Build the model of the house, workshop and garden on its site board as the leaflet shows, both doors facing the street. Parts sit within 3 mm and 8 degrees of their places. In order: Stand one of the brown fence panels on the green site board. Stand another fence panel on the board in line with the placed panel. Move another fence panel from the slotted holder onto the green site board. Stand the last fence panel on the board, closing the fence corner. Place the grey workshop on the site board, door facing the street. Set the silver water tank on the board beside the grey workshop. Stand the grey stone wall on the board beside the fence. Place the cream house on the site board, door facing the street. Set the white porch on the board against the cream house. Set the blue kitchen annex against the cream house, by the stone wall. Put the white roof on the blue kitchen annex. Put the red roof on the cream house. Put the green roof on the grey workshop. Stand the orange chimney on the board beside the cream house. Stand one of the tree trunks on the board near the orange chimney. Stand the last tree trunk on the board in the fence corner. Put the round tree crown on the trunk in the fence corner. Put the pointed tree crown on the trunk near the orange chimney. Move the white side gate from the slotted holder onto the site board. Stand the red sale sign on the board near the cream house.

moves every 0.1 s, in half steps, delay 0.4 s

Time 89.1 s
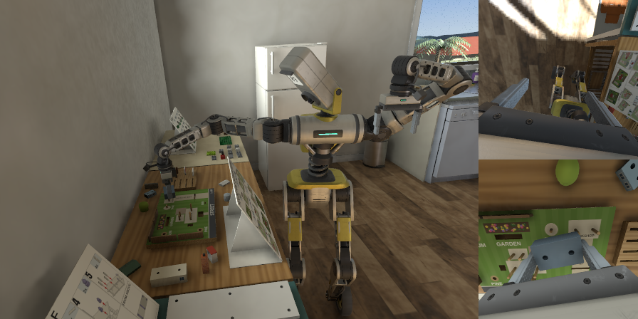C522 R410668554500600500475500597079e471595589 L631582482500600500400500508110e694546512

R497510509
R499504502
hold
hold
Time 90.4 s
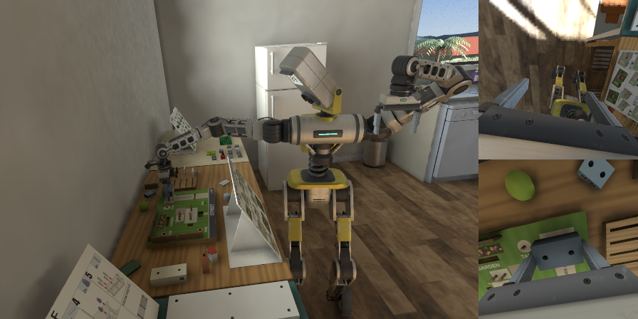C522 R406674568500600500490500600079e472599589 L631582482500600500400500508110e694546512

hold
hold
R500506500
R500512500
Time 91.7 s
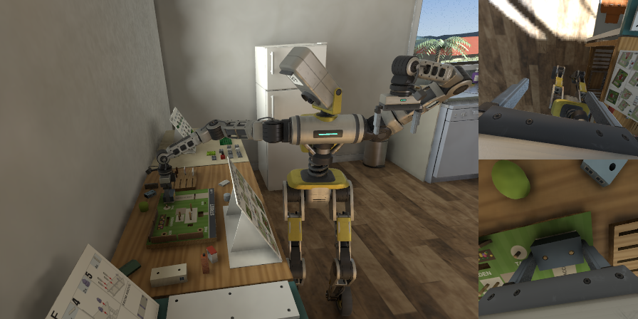C522 R406682568500600500490500600079e471602587 L631582482500600500400500508110e694546512

R500500500500500500511
hold
hold
hold
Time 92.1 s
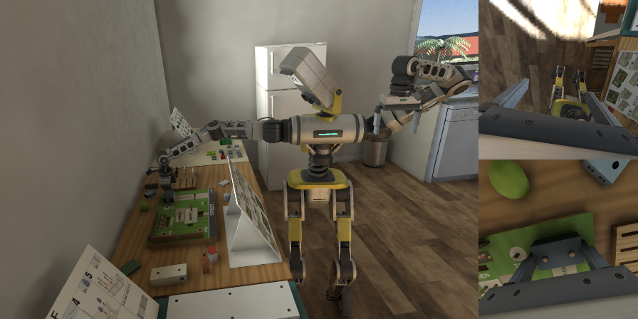C522 R405683568500600500490500600079e471602587 L631582482500600500400500508110e694546512

R500492500
R500480500
R500462500
R503442499500496500500
R513438492500488500500e518476527
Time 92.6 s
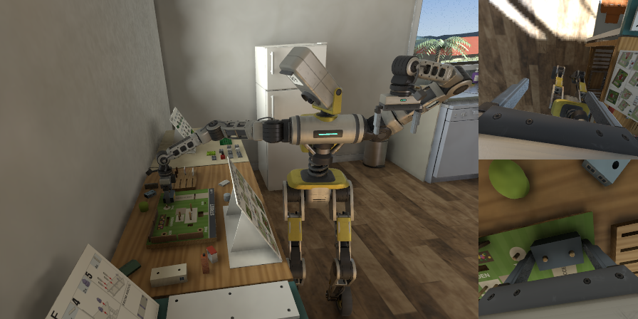C522 R405683568500600500490500600090e471602587 L631582482500600500400500508110e694546512

R530446481499476502500
R544460471499470504500
R552476465499468504500
R552488465499470502480
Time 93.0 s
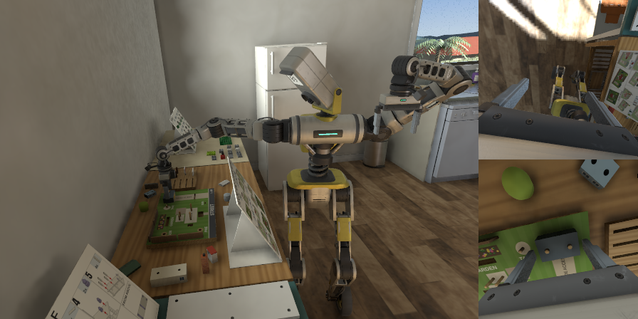C522 R406675568499600500489500599090e472598589 L631582482500600500400500508110e694546512

R544494471499474502500
R533498478497482501470
R525502483498490499500e507504509
R514504490500496500500
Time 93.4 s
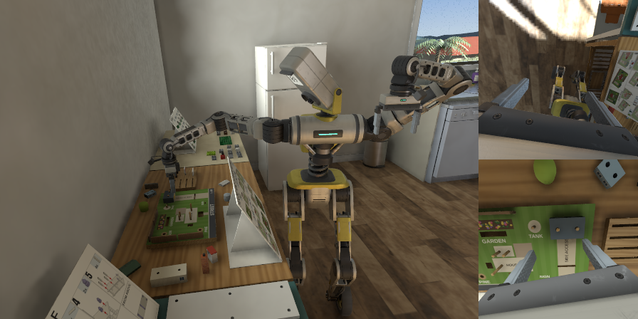C522 R414665562497600499469500595090e477594597 L631582482500600500400500508110e694546512

R506502496500498500500
hold
hold
hold
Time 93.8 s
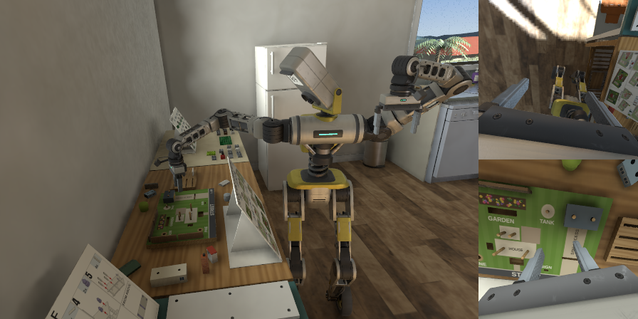C522 R422665557496600498456500590057e480592600 L631582482500600500400500508110e694546512

B497500502
B489500508
B476500517
B463499527
R501500503 B453498535
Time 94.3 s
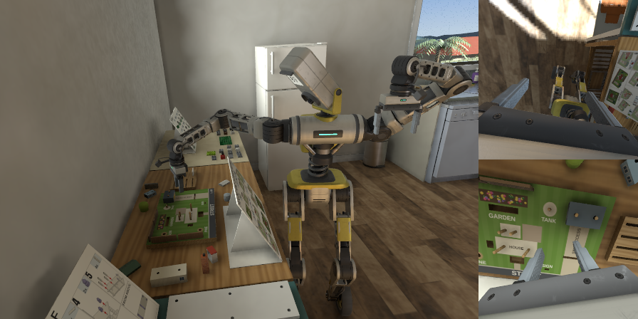C522 R423665557496600498455500589057e480592601 L631582482500600500400500508110e694546512

R500500500 B445498540
B440498544
R500500500 L501500503 B437497547
B437497547
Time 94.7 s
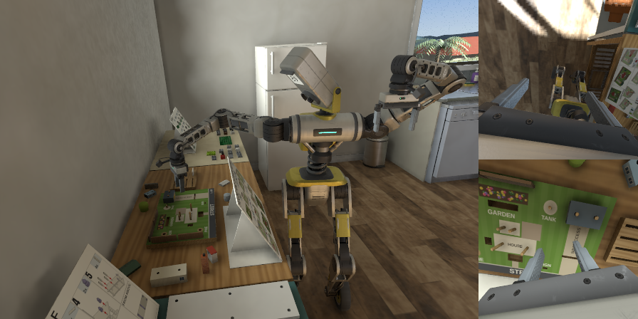C522 R424665558496600498451500587057e479592604 L635582493500600500400500504110e697546527

B439498545
B444498541
B452498536
B462498529
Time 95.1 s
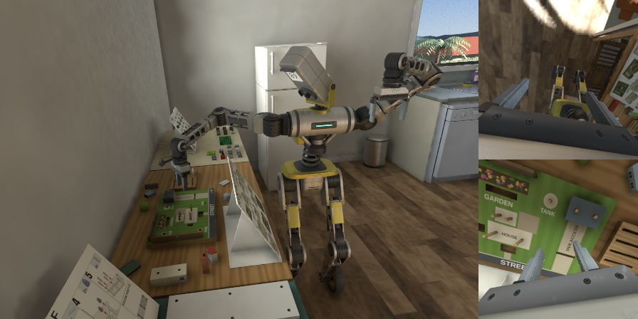C522 R426665561496600497440500580057e474592615 L644582525500600500400500490110e700547566

B473499521
B485500512
R500500500 L501500496 B495500499
B500500482
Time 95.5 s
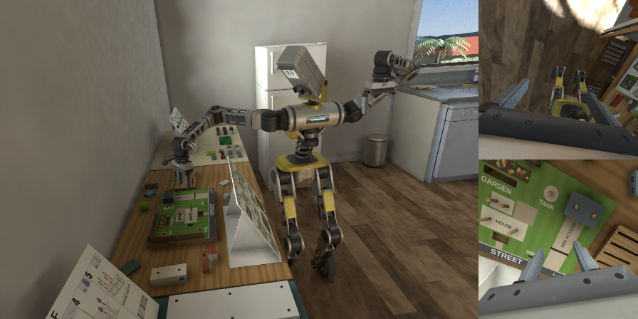C522 R427665565497600497430500572057e469592624 L648582557500600500402500478110e699547605

B501500464
R498500503 L497500500 B500500453
R498500506 B500500452
B500500463
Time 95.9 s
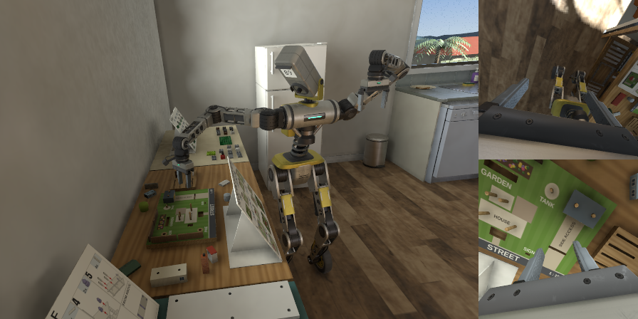C522 R427665566497600497428500569057e467592627 L649582567500600500403500474110e698547616

R501500498 B499500481
hold
R500500496 L502500501
L502500501
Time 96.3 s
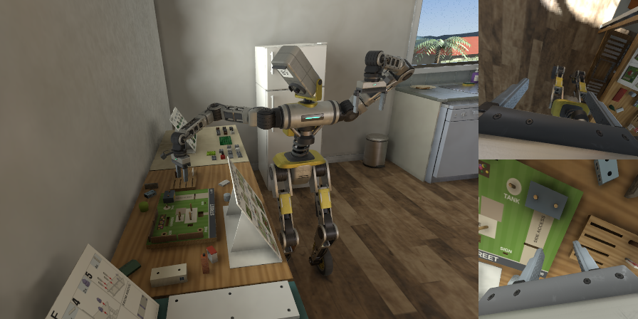C522 R421665587496600497437500578057e468592642 L640582559500600500401500487110e695546602

hold
hold
R512492495500498500500
R528484488500494500500
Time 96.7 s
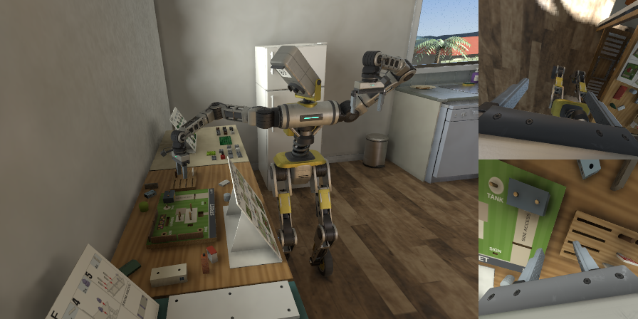C522 R420665592496600497439500580057e469592646 L638582558500600500401500490110e695546599

R551486479499484502500
R572494470496474502500
R585502463495468504500e515500522
R591506462495466504500e512502519
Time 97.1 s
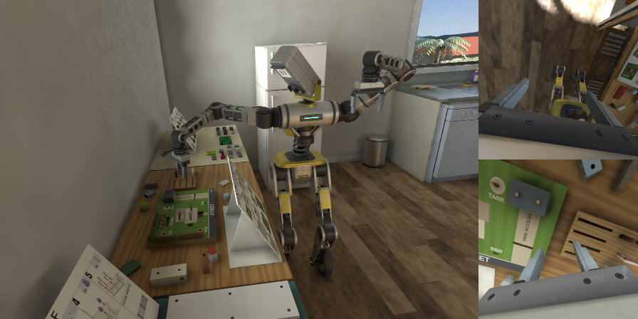C522 R421665592496600497439500579057e469592646 L638582558500600500401500490110e695547599

R594510459495464504500e507500511
R594512459496464502500e501500503
R593514461495464501500e498502496
R593518461495464501500e491502488
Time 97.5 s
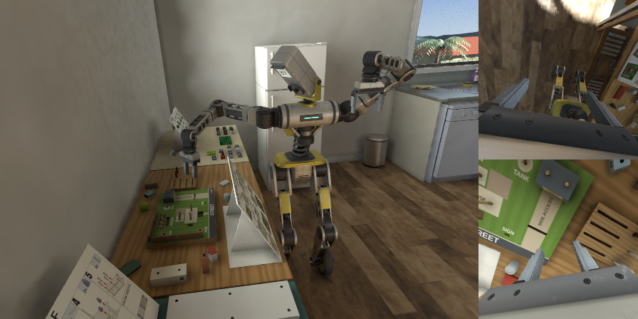C522 R435663585495600494426500567057e471590650 L638582558500600500401500490110e695546599

R592524460495464501500e484506479
R586528462494464499500e480508470
R571536469496470500500e478510469
R554538478496478500500
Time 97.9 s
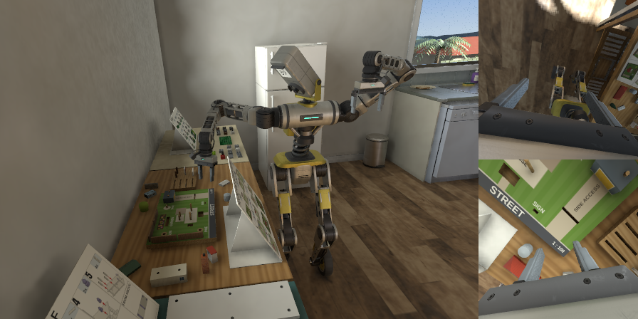C522 R456665577494599489411499545057e472590651 L638582558500600500401500490110e695547599

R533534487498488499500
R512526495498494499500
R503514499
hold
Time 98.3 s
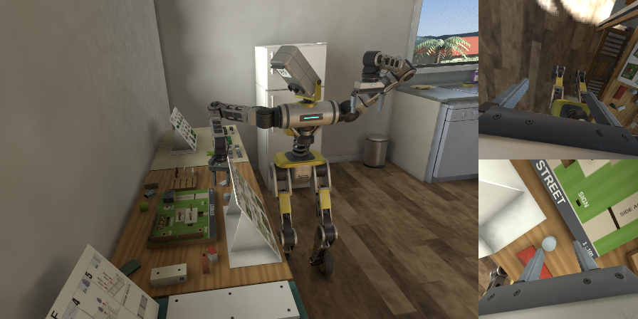C522 R474672569496599484402500521057e468592645 L638582558500600500401500490110e695546599

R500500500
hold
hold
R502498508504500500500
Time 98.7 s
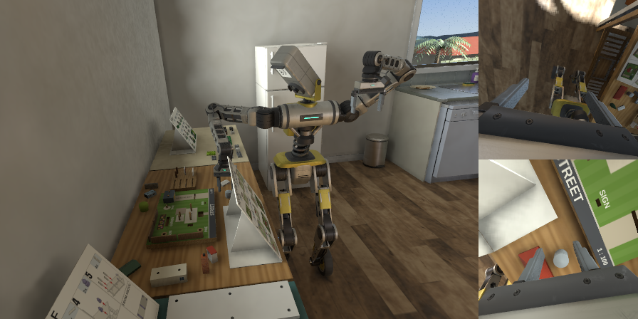C522 R478677567498598483401500515057e466593641 L638582558500600500401500490110e695546599

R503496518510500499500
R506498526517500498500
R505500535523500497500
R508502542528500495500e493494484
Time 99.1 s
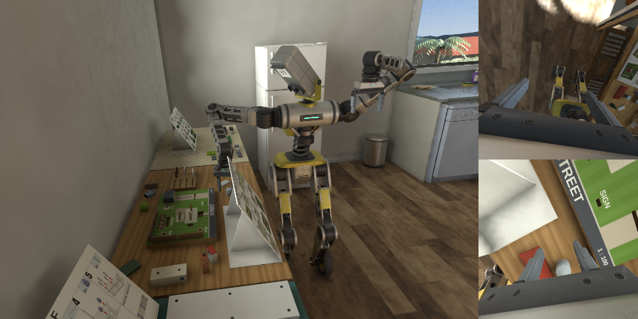C522 R478677567498598483401500515057e466593641 L638582558500600500401500490110e695546599

R508500542530500496500e491496483
R507500536527500497500e491498483
R505502531520500497500
R505502524513500498500
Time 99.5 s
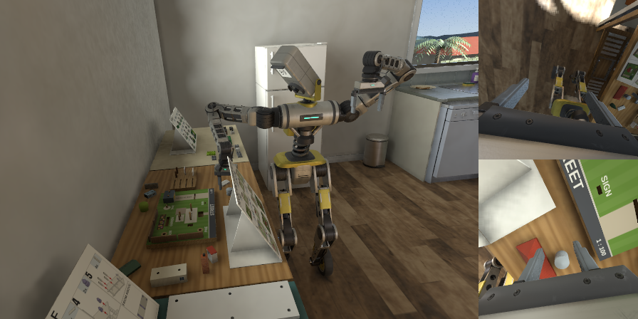C522 R479677573499600494401500515057e465591639 L638582558500600500401500490110e695546599

R504502516510500499500
R502502508
hold
hold
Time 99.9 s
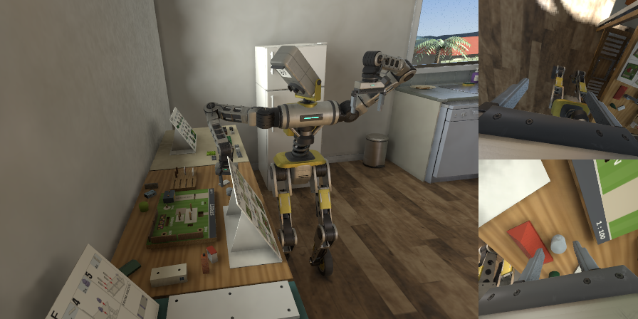C522 R481677581502599513401500515057e464590636 L638582558500600500401500490110e695547599

R500514500
R500530500
R500534500
R500530500
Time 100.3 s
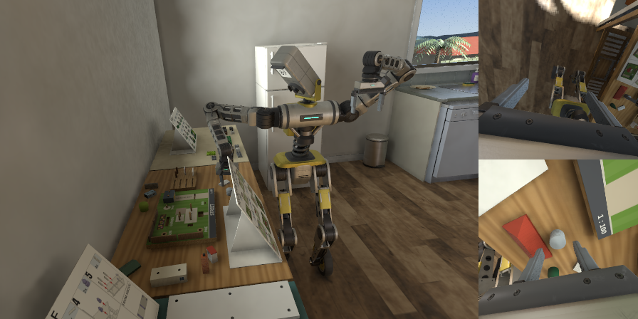C522 R481678583502598517401500515057e463590635 L638582558500600500401500490110e695546599

R500524500
R500520500
R500512500
R500506500
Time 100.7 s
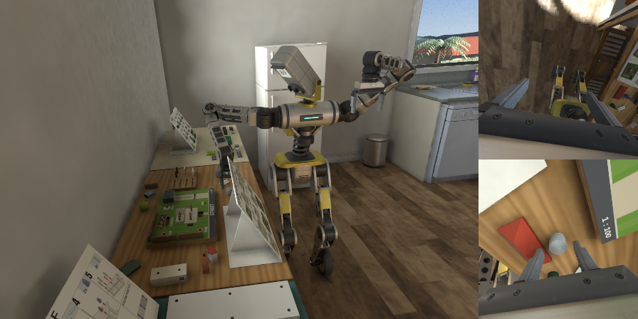C522 R481683583502598518401500515057e462591632 L638582558500600500401500490110e695546599

hold
hold
R500500500500500500460
R500500500500500500460
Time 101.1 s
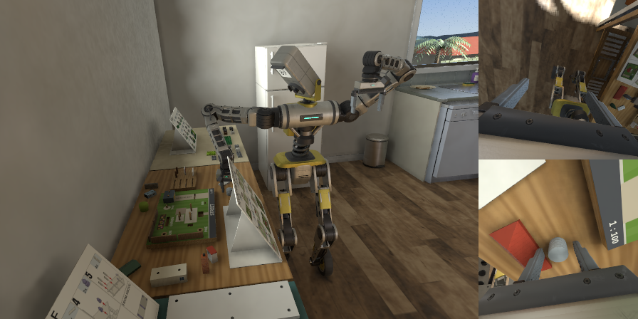C522 R481687583502598517401500515057e461591629 L638582558500600500401500490110e695546599

R500500500500500500463
hold
hold
hold
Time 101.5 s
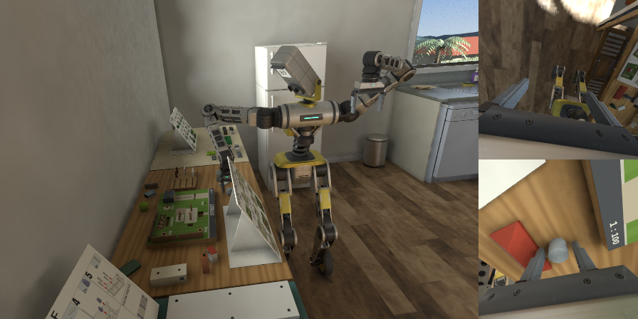C522 R481687583502598517401500515037e461591629 L638582558500600500401500490110e695547599

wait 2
R498486499e504502514
R495470497e508502523
R475458488500492500500
R449456476500484500500
R425464466500474500500
R414474460500468500500
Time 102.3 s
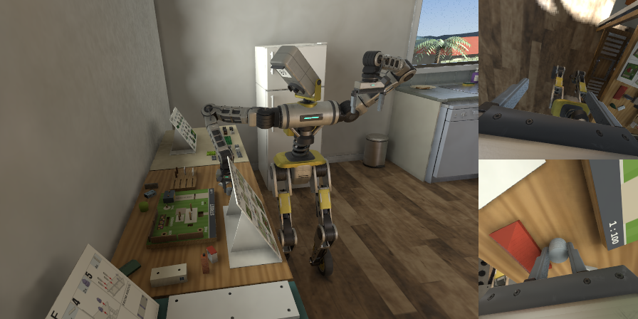C522 R481686583502598517401500515033e461591630 L638582558500600500401500490110e695546599

R409482457500466500500e491510472
R407486456500464500500e489514466
R407488456500464500500e489510466
R407490456499464502500e490508462
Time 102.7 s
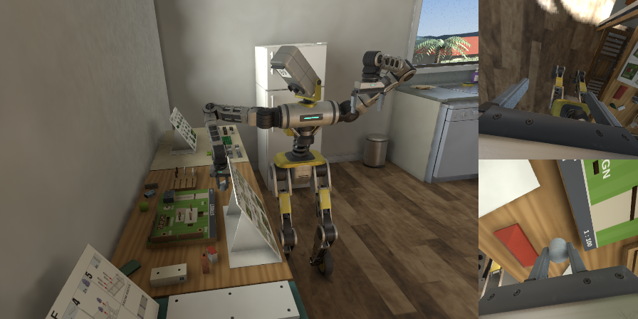C522 R471677578500599517400500503033e462590633 L639582558500600500401500490110e695547599

R407492456499464502500e490510457
R408492455499464502500
R408494455499464502500
R407496456501464503500
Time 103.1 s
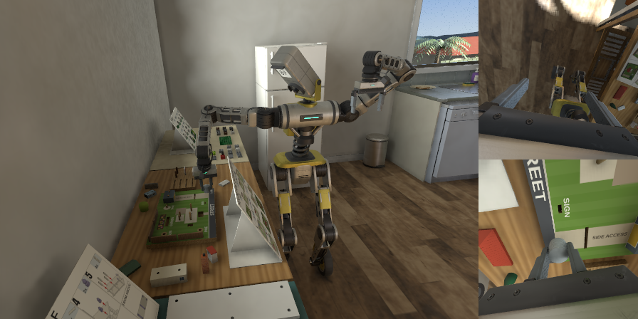C522 R451674569497598517403501477033e460592626 L638582558500600500401500490110e695546599

R407498456501464503500
R412498457499466502500
R422502463499472502500
R436506471499480502500
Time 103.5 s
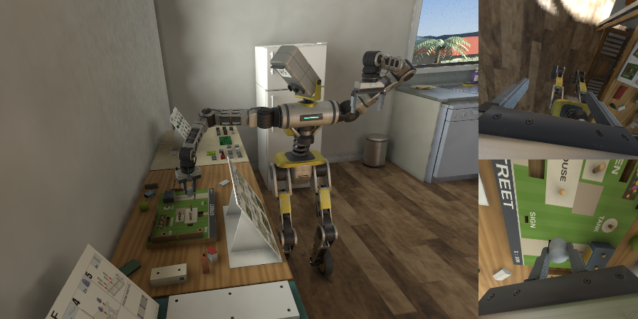C522 R431672559493599515412501452033e458594615 L638582558500600500401500490110e695546599

R456510480499488502500
R475510488
R489508496
hold
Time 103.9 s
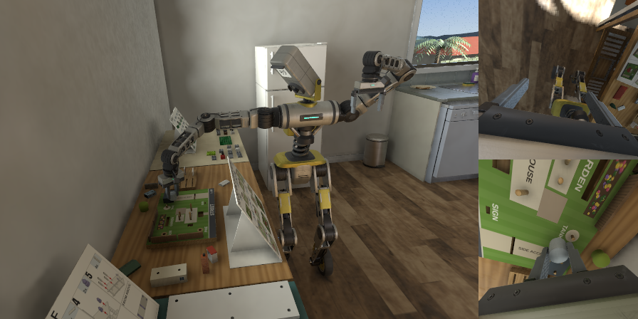C522 R413672551489599513426501433033e458597600 L638582558500600500401500490110e695546599

hold
hold
R501506498
R501512498
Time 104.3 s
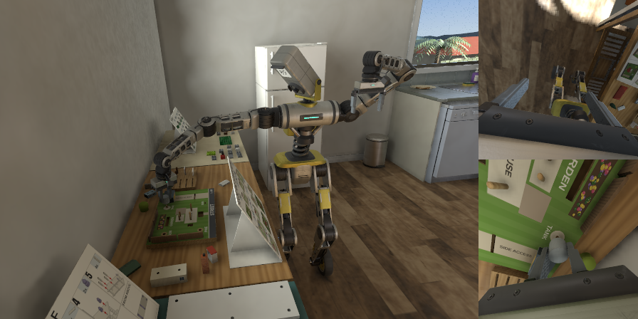C522 R406674548488599512430500429033e459599592 L638582558500600500401500490110e695546599

R500514500
R499512502
R500510500
R500508500
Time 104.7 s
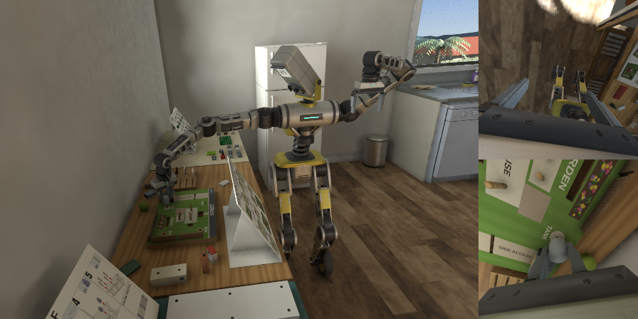C522 R406675547488599512430500429033e459599592 L638582558500600500401500490110e695546599

R500506500
R500506500
hold
hold
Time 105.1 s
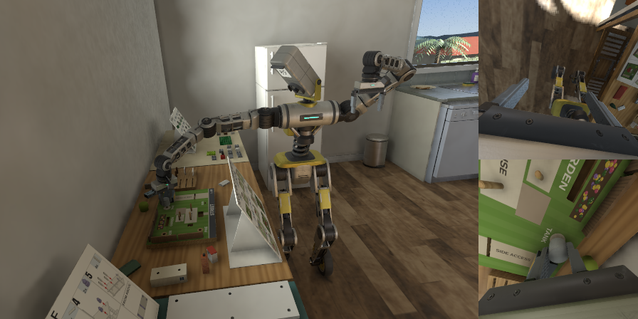C522 R406677547488599512429500429033e459599591 L638582558500600500401500490110e695546599

hold
R500504500
R500510500
R500512500
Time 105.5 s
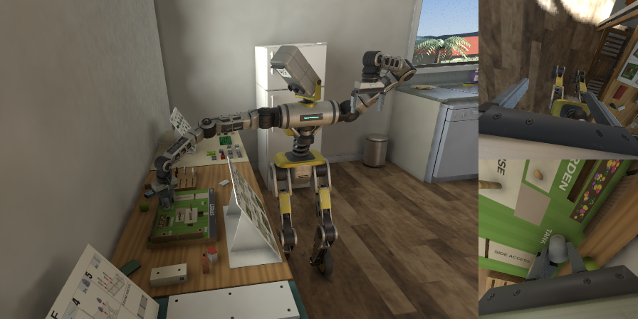C522 R406678547488599512430500429033e459600591 L638582558500600500401500490110e695546599

R500512500
R500510500
R500506500
hold
hold
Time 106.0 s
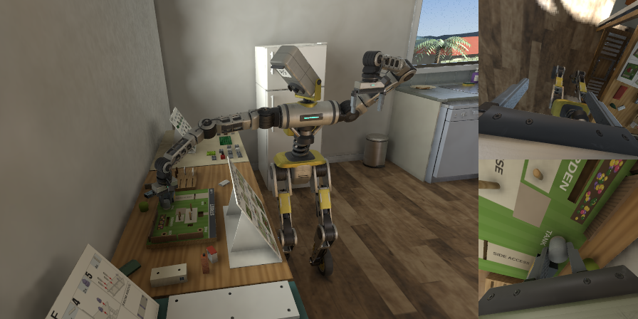C522 R406680547488599512430500429033e460600590 L638582558500600500401500490110e695546599

R500502500500500500511
hold
hold
hold
R500490500
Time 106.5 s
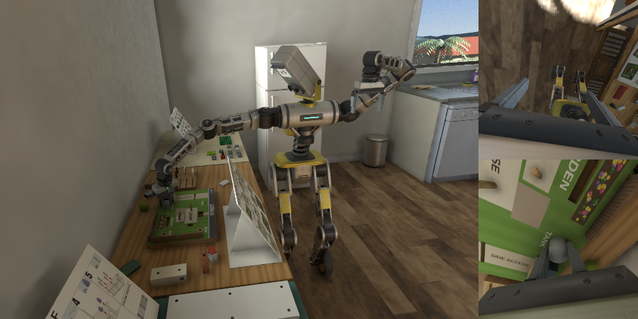C522 R406681548488599512430500429033e460601589 L639582558500600500401500490110e695546599

R500476500
R496458507500498500500
R488444521502496501500
R476452542504490505500
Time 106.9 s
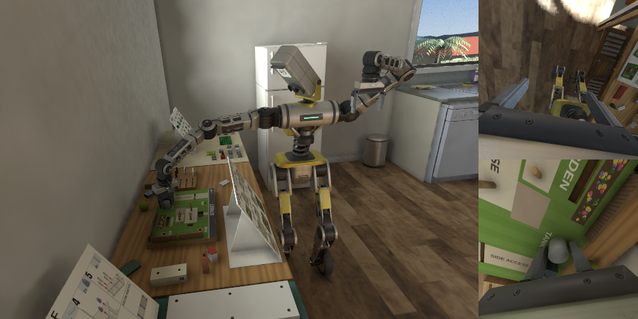C522 R406681548488599512430500429044e460601589 L638582558500600500401500490110e695546599

R462474566507478508500
R454494580509470512500e493490561
R451502585511468513500e496492560
R452504583510466515495e499492562
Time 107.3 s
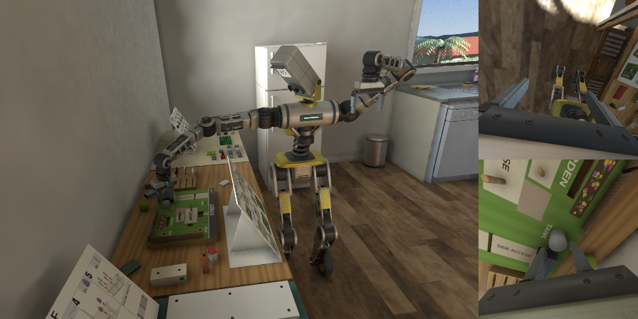C522 R405673549487598512431500428044e459598594 L638582558500600500401500490110e695546599

R452504581507466516500e500492560
R452506581507468516495
R452508581507468516500
R452508581506468517496
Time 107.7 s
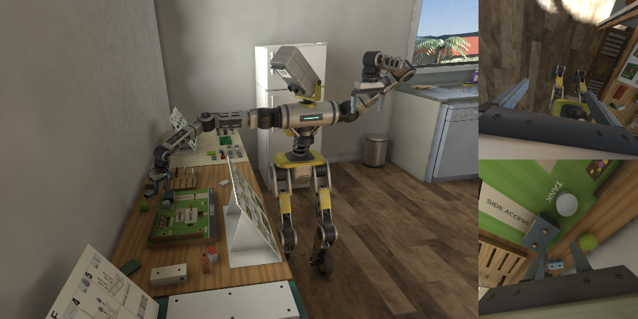C522 R396670566476596515446500416044e457596606 L638582558500600500401500490110e695547599

R453508579504468516500e511500553
R453510579503468515500
R454512577502468517500
R458512570500470516500
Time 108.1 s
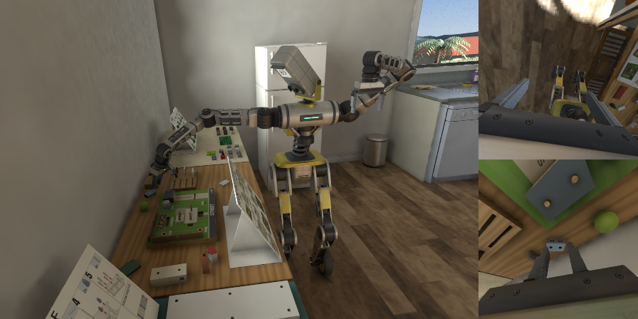C522 R385671583462592512469500405035e458594618 L638582558500600500401500490110e695546599

R463516562499476513500
R473518547500484509500
R484518528500492504500
R493514512
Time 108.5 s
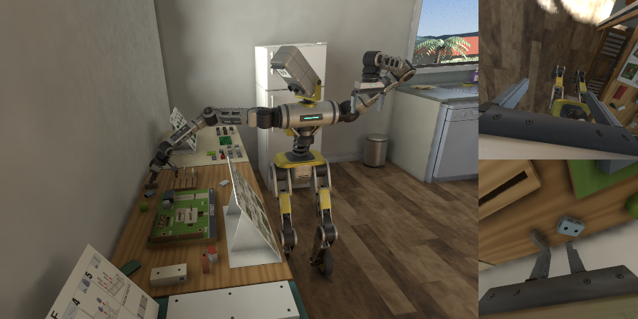C522 R375674600449586504493500400031e461595629 L638582558500600500401500490110e695547599

R498506503502500501500
hold
hold
hold
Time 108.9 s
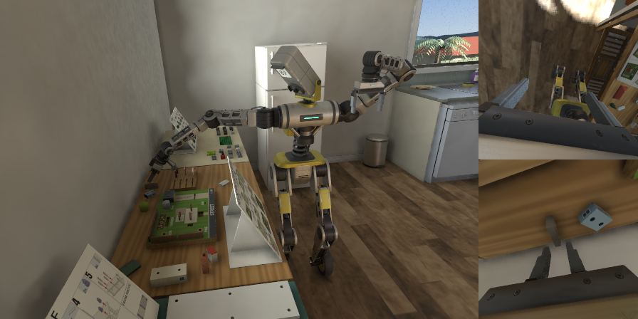C522 R369677611443582496506499400031e462601633 L638582558500600500401500490110e695547599

R498512499
R498522499
R498526499
R500526500
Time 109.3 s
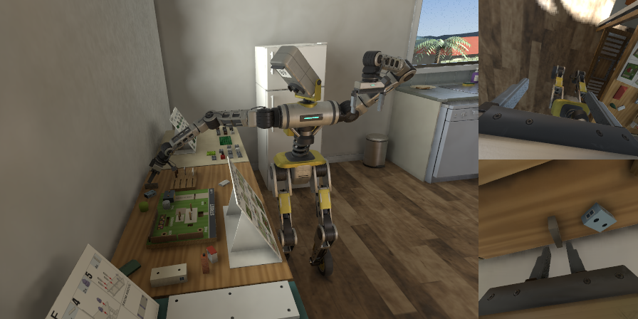C522 R369678611442582497506500400031e462601633 L638582558500600500401500490110e695547599

R499520502
R499512502
R500506500
hold
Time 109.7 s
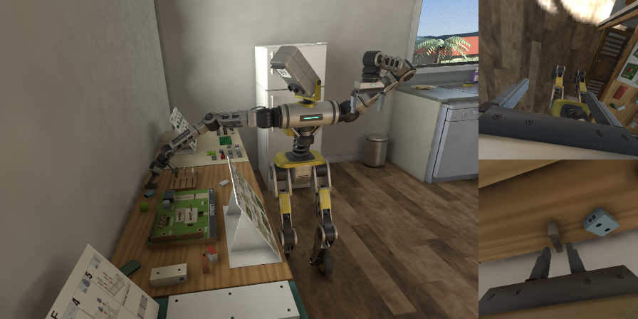C522 R369682611442582497506500400031e462604631 L638582558500600500401500490110e695547599

hold
R500500500500500500469
hold
hold
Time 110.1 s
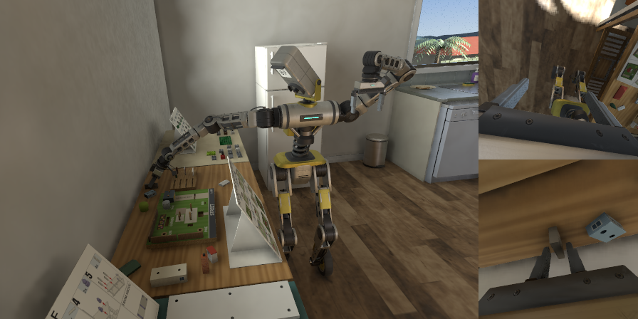C522 R369685611443582497506500400031e462606630 L638582558500600500401500490110e695547599

hold
hold
hold
R500482500500502500500
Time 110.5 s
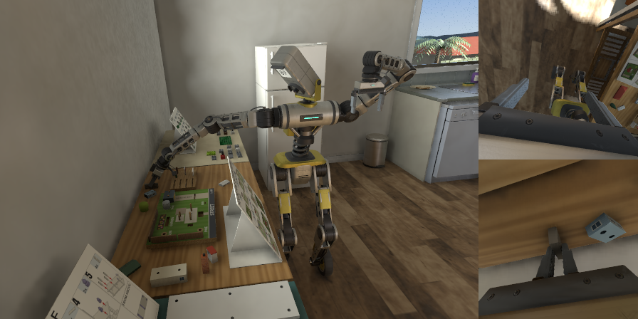C522 R369685611442582497506500400013e462606630 L638582558500600500401500490110e695547599

R502464501500506500500
R503456502500518500500e497462505
R505454503498528499500
R506456501500536500500
R509458500500538500500
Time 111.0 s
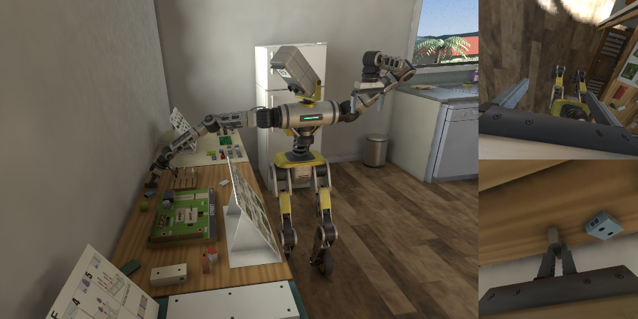C522 R368683611442582497505500400013e462605630 L638582558500600500401500490110e695547599

R515460497500538500500
R520460497500540500500
R524464495500540500500
R528468491500538500500
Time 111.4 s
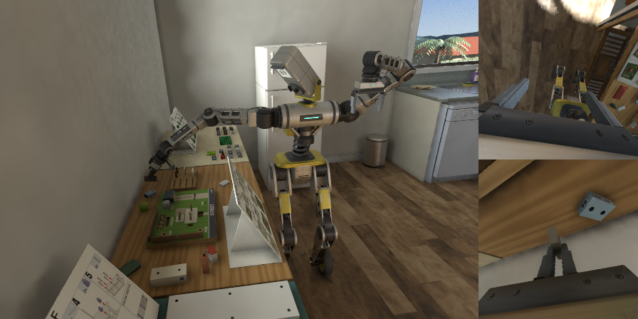C522 R370673611443582510483500401013e461596630 L638582558500600500401500490110e695547599

R534472489500538500500
R536478489500540500500e499494490
R539482488500540500500
R541486484500538500500
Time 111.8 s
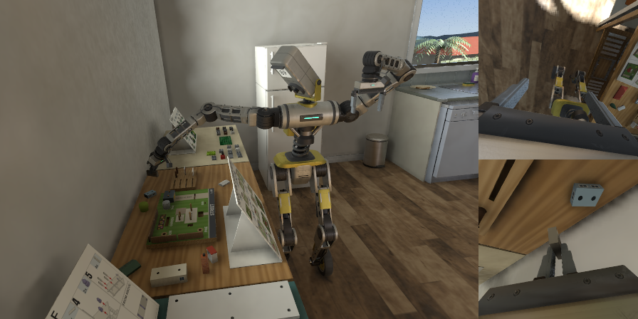C522 R374664611449582526455500411013e461589627 L638582558500600500401500490110e695547599

R543490485501538498500
R543494485501538498500
R538496485500534500500
R533498487500528500500
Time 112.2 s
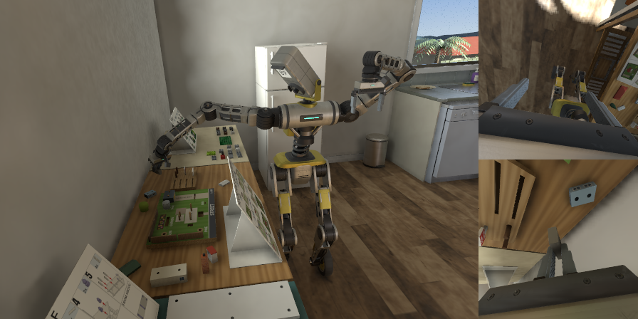C522 R383660608458582539431500428013e460587625 L638582558500600500401500490110e695547599

R527502490500518500500
R524504491500510500500
hold
hold
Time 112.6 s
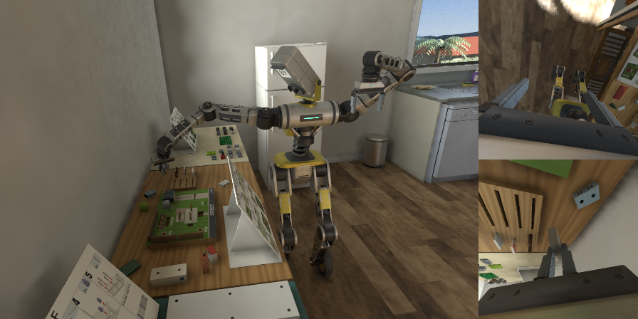C522 R391658605470582549414500448013e459586621 L638582558500600500401500490110e695547599

R500502500
hold
hold
B506500500
